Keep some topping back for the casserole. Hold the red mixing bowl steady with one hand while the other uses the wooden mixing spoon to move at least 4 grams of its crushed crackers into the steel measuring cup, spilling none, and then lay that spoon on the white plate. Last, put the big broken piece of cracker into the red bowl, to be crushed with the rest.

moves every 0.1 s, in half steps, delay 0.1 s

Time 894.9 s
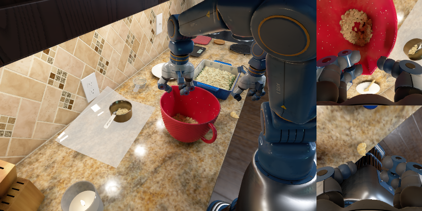C542 R588620400501600501597499524042t500467608i515532609m485532609e616531337 L510596381499600504400499493026t500525608i515476610m485477609e541516312

R482544494 L457500406496492495500
R489528496 L455500406498492497500
L453498407498494497500
L454498409498494497500
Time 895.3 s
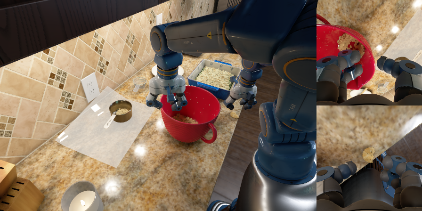C542 R583630399501600501597499525042t500467608i515532609m485532609e612536339 L500596360502600502401502487026t500525608i515476610m485477609e544520299

L457500412498494497500
L462500425498494497500
L473500445
L484500469
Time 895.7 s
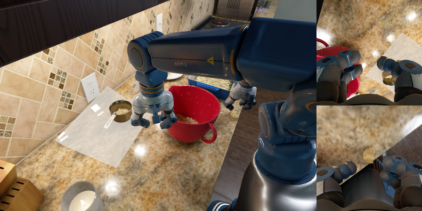C542 R583630399501600501597499525042t500467608i515532609m485532609e612536339 L491596341505600501402505482026t500525608i515476610m485477609e545524291

L493500488
hold
hold
hold
R500518500500504500500t500505500i500495500m500495500
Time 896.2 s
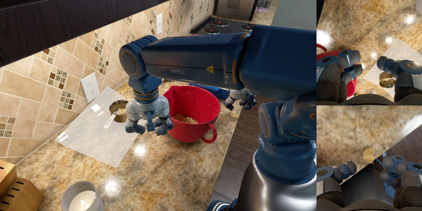C542 R583630399501600501597499525042t500467608i515532609m485532609e612536339 L489596337505600501402505482026t500525608i515476610m485477609e546525289

R500536500500506500500t500504498i500497499m500497499
R499540498500506500500t500502500i500498500m500498500
R499534498500504500500t500502499i500499499m500499499
R500526500t500505498i500496499m500496499
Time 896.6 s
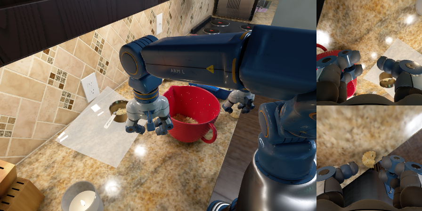C542 R583636399501600501598499522036t500470607i515529609m485529609e610539340 L489596337505600501402505482026t500525608i515476610m485477609e546525289

R500520500t500501500i500499500m500499500
R500510500t500503499i500497499m500497499
Rt500500502i500499501m500499501
R500500500t500501500i500499500m500499500
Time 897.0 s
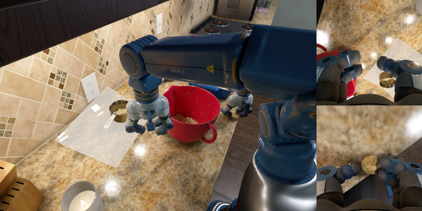C542 R583641399501600500598499521032t500472607i515527609m485527609e609541342 L489596337505600501402505482026t500525608i515476610m485477609e546525289

Rt500499501i500500501m500500501
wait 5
R500500500
hold
hold
hold
hold
R499502498
R499504498
hold
hold
Rt500502501i500497500m500497500
Rt500504501i500495500m500495500
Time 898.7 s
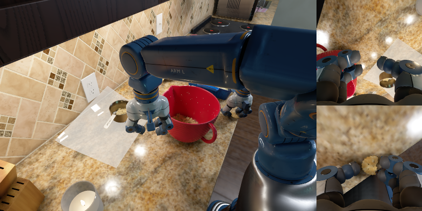C542 R583641399501600501598499521031t500473607i515527610m485527610e609541342 L489596337505600501402505482026t500525608i515476610m485477609e546525289

Ri500495500m500495500
R502504499t500505500i500495500m500495500
Rt500505500i500495500m500495500
Rt500505500i500494500m500495500
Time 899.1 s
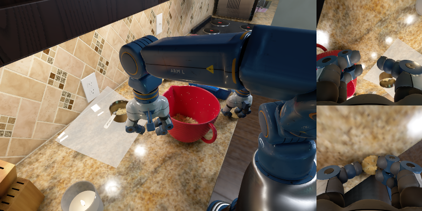C542 R582641398501600501598499521022t500477608i515521610m485522610e609541342 L489596337505600501402505482026t500525608i515476610m485477609e546525289

Ri500494499m500494499
Rt500501499i500499498m500498498
Rt500502498i500498498m500498498
hold
hold
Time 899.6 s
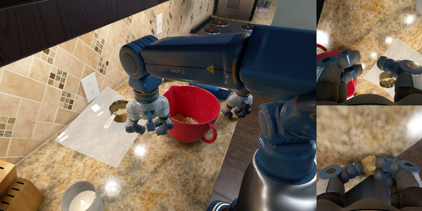C542 R583641398501600501598499521019t500479608i515520610m485520610e609541342 L489596337505600501402505482026t500525608i515476610m485477609e546525289

Rt500502499i500497498m500497498
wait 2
R502502499
R502500499
R500498500
R498496501
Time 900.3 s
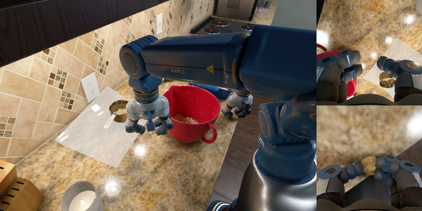C542 R583641398501600501598499521018t500479607i515520610m485520610e609541342 L489596337505600501402505482026t500525608i515476610m485477609e546525289

R494492502
R490490503
R484490505
R481490508
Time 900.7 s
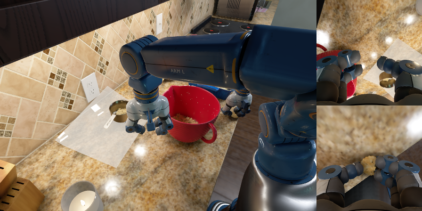C542 R581640399501600501598499521018t500479607i515519609m485520609e609541341 L489596337505600501402505482026t500525608i515476610m485477609e546525289

R477488510
R477488510
R485494504
R496498501
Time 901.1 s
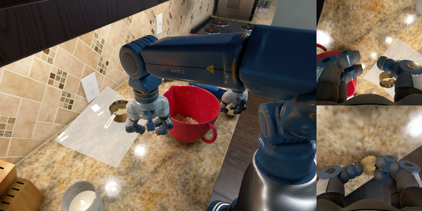C542 R577637401501600500598499521018t500479607i515519609m485520609e607543342 L489596337505600501402505482026t500525608i515476610m485477609e546525289

hold
hold
R496480501500496503500
R488458501498490507500
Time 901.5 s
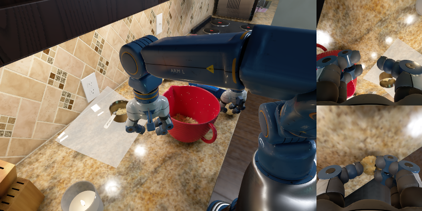C542 R576637401501600500598499521018t500479607i515519609m485520609e607543342 L489596337505600501402505482026t500525608i515476610m485477609e546525289

R483436501497482510500
R478424502497478512500
R474414502497476515500
R474412502497476515500
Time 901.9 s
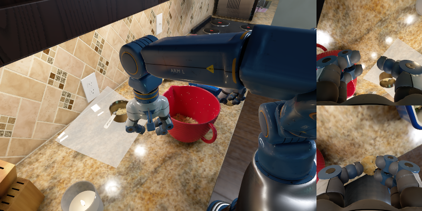C542 R572622401493600498594507535018t500479607i515519609m485520609e611538341 L489596337505600501402505482026t500525608i515476610m485477609e546525289

R474410500495474514500
R472412499495474514500
R461422492497474515500
R446436479495474514500
